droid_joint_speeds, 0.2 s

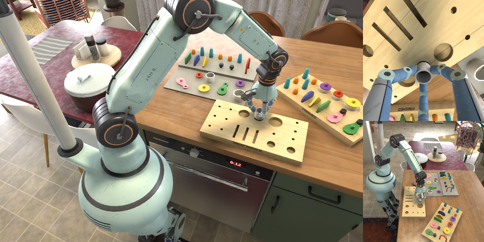R joints 42 34 97 4 46 -66, 397 -353 986, 1 -1 -100, 93 37 1, 32, tips 0 -24 146, 21 12 146, -21 12 146. Torso joints 321. Base. Camera -344 -430 1690, 59 35 -73, 45 -89 -6

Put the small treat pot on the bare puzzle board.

[0.00, 0.05, 0.02, 0.00, -0.07, -0.01, 0.88, 0.000, 0.000, 0.000, 0.000, 0.000, 0.000, 0.000, 0.000, 0.000, 0.000, 0.000, 0.000, 0.00]
